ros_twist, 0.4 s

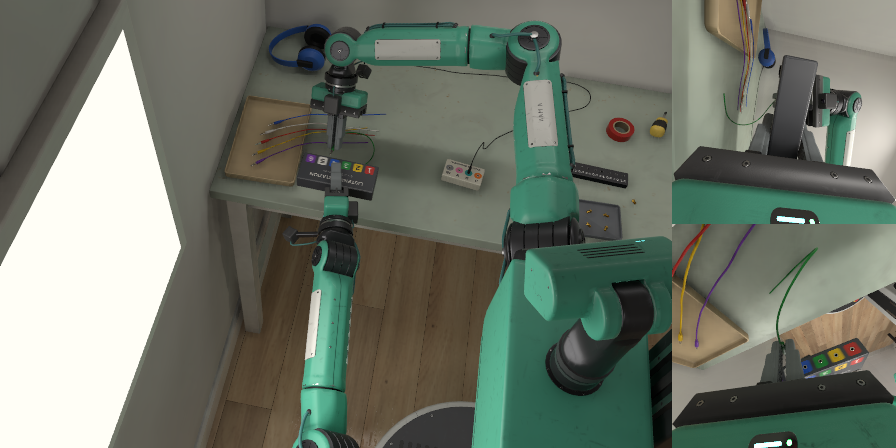R 482 -552 111, -4 50 -86, -96 21 17, 6. L 464 -464 118, 19 -98 0, 1 0 100, 30. Camera 346 428 1314, 7 -54 -84, -98 -19 4

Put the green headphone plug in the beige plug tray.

right_twist: {linear: {x: 0.234, y: -0.020, z: -0.040}, angular: {x: -0.07, y: -0.23, z: -0.49}}
right_gripper: {position: 0.000}
left_twist: {linear: {x: 0.002, y: 0.001, z: 0.000}, angular: {x: 0.00, y: 0.00, z: 0.00}}
left_gripper: {position: 0.000}
